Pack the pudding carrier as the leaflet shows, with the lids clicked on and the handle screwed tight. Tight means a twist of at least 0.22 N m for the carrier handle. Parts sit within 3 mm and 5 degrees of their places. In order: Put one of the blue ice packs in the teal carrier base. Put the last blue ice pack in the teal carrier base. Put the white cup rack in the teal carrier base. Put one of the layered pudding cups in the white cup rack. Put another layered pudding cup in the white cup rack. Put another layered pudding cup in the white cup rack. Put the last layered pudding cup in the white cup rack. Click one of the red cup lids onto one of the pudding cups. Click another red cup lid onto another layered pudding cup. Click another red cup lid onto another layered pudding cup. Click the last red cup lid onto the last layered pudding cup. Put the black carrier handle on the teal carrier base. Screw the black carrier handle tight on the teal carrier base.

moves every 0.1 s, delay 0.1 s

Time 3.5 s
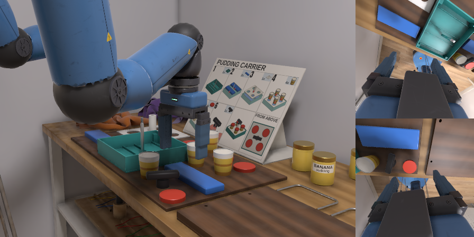C513 R506570464500600500572500430094e472524393 L445549554500600500572500430094e408515488

hold
B501503499
B504510496
B509519491
B513528487
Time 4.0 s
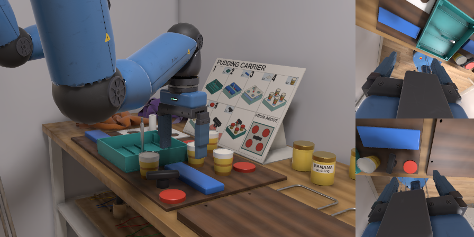C513 R505570466500600501571500429094e470524396 L446548556500600501571500429094e407515492

B517537484
B520544481
R499500503 B523550478
B525554476
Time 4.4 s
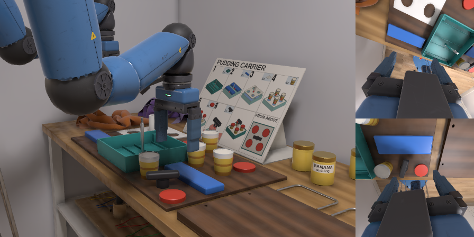C513 R501570481500600500566500425094e463524412 L448549575500600500567500425094e405515512

B527557475
B528558474
B528559474
B527558474
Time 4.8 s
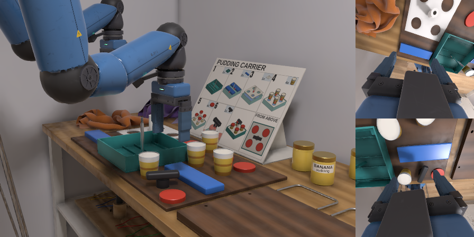C513 R498570501500600500560500420094e454524435 L452549598500600500560500420094e405515539

B525555475
B523550478
B521544481
B517537483
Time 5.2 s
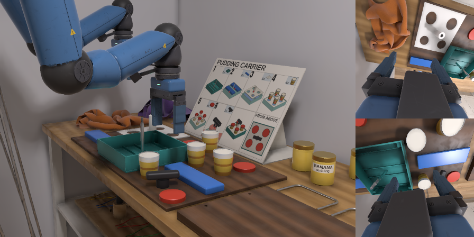C513 R496570519500600500555500416094e448524456 L457549620500600500555500416094e406515563

B513529486
B509521491
B505512495
hold
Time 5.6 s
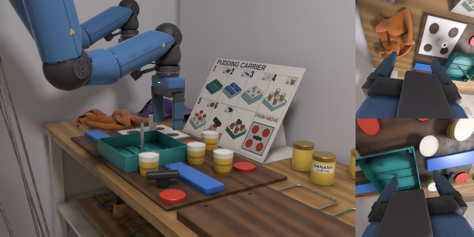C513 R496570526500600500552500415094e446524465 L460549628500600500552500415094e407515573

hold
hold
hold
hold
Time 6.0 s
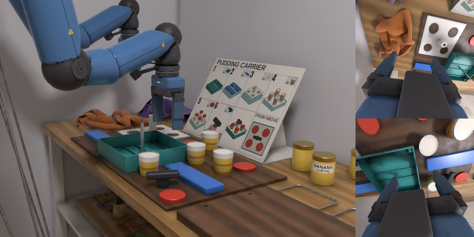C513 R496570525500600500552500415094e446524464 L460549626500600500552500415094e407515572

hold
hold
hold
hold
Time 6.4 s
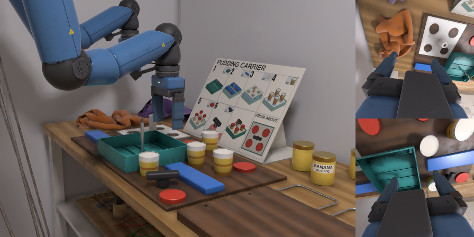C513 R496570526500600500552500415094e446524465 L460549628500600500552500415094e407515573

hold
R502500496500496500478 L498499496501504499479
R504500492500491500500 L496500494502508498500
R506500488500487500500 L494501490503512498500
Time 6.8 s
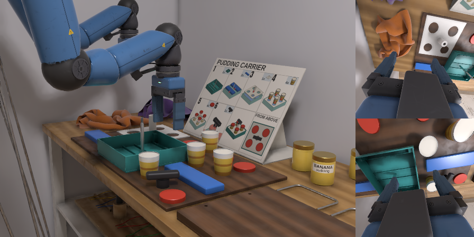C513 R497570523500600500558500418094e445524464 L459549626502600501547501412094e406516571

R508499484500483500500 L492501486503516498500
R509499482500481500500 L490500484503517498500
R509500482500482500500 L490500484502517499500
R509500483500482500500 L491501485502517500500
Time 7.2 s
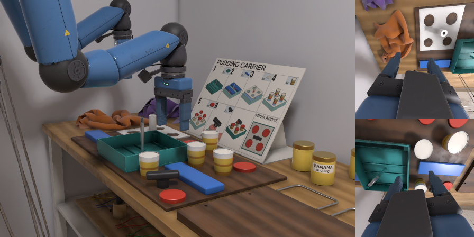C513 R501570516500600500577501437072e445525461 L455549619505600505523504403073e400520564

R509500483500481499500 L492502485502517500500
R509500483500482499500 L491502485502517500500
R509500483500482500500 L490502485502517500500
R508500483499481500500 L490503484501517501500
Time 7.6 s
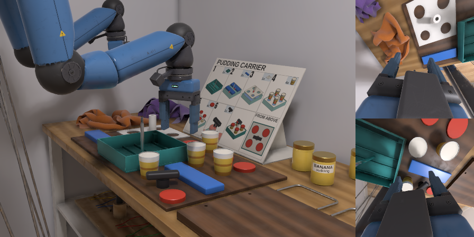C513 R505570509500600501592500461072e444525458 L452550613507600507496507400073e394523558

R508500483499482500500 L491503484501517501500
R509500483500482500500 L491504485501517501500
R509500483500482500500 L491505485501517501500
R509499483500482499500 L491505484500517502500
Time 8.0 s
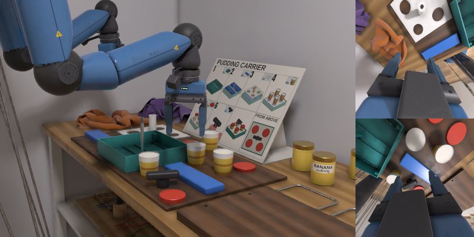C513 R509570501499600500599501489072e444525457 L447552606507600507470509405073e389525552

R509499483500481499500 L490506484500517502500
R509500483500481500500 L489507484500517502500
R509500483500482500500 L490508484499518503500
R509501483499482500500 L490510484498518503500
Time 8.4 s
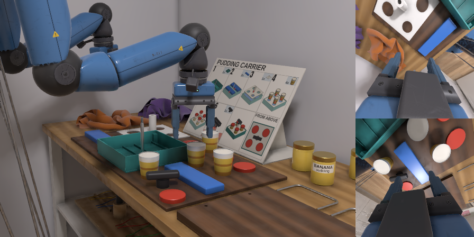C513 R513570493500600501598500518072e444525455 L443555598505600505445507417073e384526547

R509502483499482500500 L490512484498517503500
R509503484500482500500 L490514484498517504500
R508505485500483499500 L490518484498517504500
R506508487500487499500 L491524485498516502500
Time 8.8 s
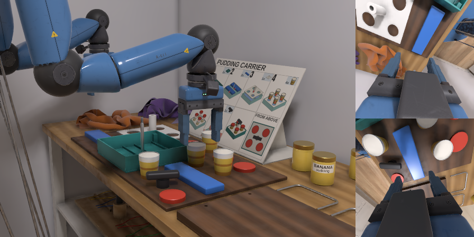C513 R517571486500600500590500544072e445525454 L439562591500600501425501434073e379526543

R504511490500490500500 L492528487499514500500
R503510495500494500500 L494526491500509500500
R501508498 L497522495500505500500
L499516498
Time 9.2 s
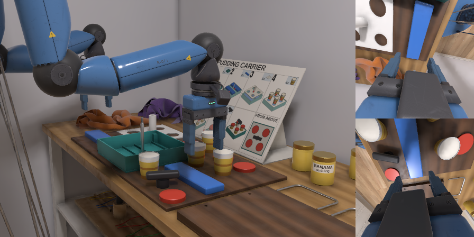C513 R518576483500600501585500553072e444525454 L436573587500600500415500447073e374526539

R500501500 L499510500
R500500500500499500500
L500501500
hold
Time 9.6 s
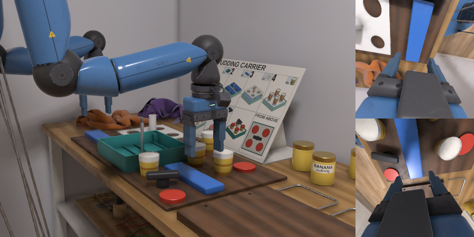C513 R518576483500600501584500554072e444525454 L436576587500600500415500447073e373526538

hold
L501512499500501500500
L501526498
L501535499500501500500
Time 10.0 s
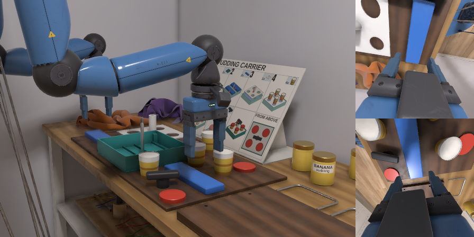C513 R518576483500600501584500554072e444525454 L436582586500600500415500448073e373526538

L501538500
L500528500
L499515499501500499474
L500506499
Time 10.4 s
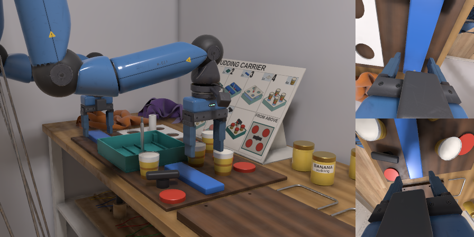C513 R518576483500600501584500554072e444525454 L437594586500600500414500448073e373526538

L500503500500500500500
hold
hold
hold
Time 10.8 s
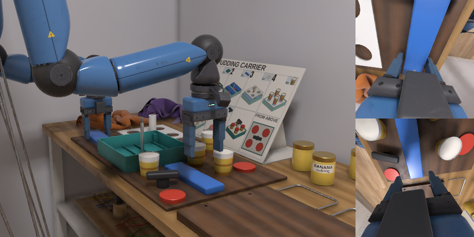C513 R518576483500600501584500554072e444525454 L436595586500600500414500448056e373526538

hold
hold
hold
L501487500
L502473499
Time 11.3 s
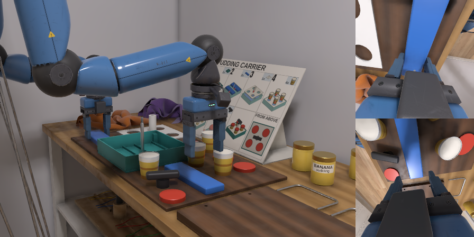C513 R518576483500600501584500554072e444525454 L436595586500600500414500449054e373526538

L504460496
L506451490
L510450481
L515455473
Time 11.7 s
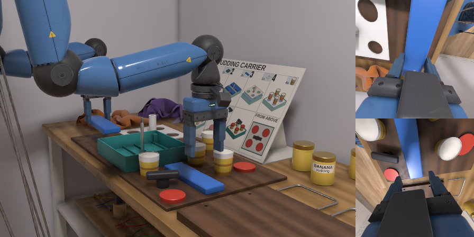C513 R518576483500600501584500554072e444525454 L439576583500600501414501448054e372526538

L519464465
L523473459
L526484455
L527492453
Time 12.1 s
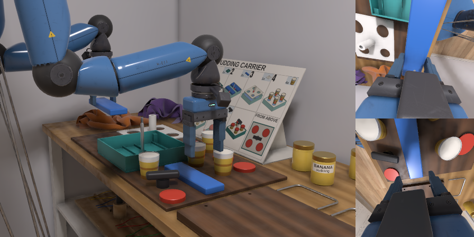C513 R518576483500600501584500554072e444525454 L448562567500600501414501448054e376526541

L526502453
L525511455
L521523462
L515533472
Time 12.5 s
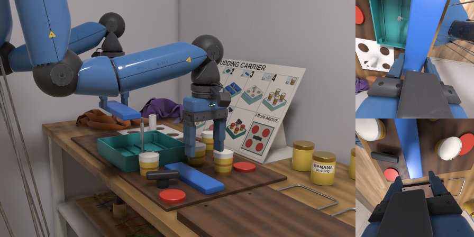C513 R518576483500600500584500554072e444525454 L458564549500600501414500448054e381526542

L509533484
L504527493
L501519497
L500511499
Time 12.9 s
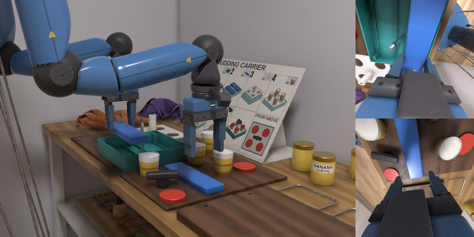C513 R518576483500600501584500554072e444525454 L462579541500600500414500448054e382526541

L500504500
hold
hold
R499513501500501500500 L501505500500498500500
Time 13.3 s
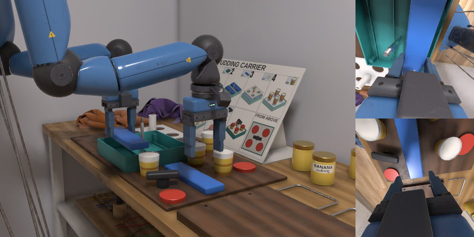C513 R518576483500600501584500554072e444525454 L462581541500600500414500448054e382526541

R499527501 L501513500501497500500
R499535500 L500521500
R499537500 L500526500
R500528500 L500522500
